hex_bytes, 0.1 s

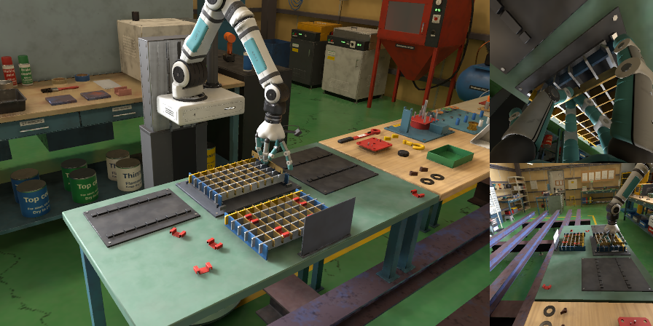R 99 630 1427, -9 100 -2, -80 -8 -60, 2, tips 0 -8 147, 95 -31 142, 7 8 147, -6 7 149, -99 -32 140. Base. Camera 703, 1 41 91, 100 -3 0

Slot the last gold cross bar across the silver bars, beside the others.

7FB81881E80F7EA7E2FFF800800800800800800800800800800800800800800800800800800
